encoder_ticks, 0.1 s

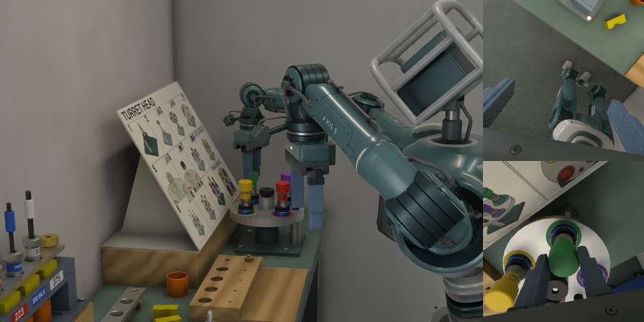R joints 114 60 -105 77 -80 99 -143, 501 -424 1162, 0 0 -100, -35 -94 0, 33. L joints 159 71 -116 118 129 -115 71, 280 319 1294, -1 0 -100, 34 -94 0, 110. Torso joints 478. Base. Camera 152 1551 1670, 18 -96 -23, -98 -18 -1
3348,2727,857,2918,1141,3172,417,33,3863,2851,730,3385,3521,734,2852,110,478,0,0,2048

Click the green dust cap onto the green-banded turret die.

3350,2724,856,2918,1139,3176,419,48,3862,2851,730,3385,3521,735,2852,110,478,0,0,2048
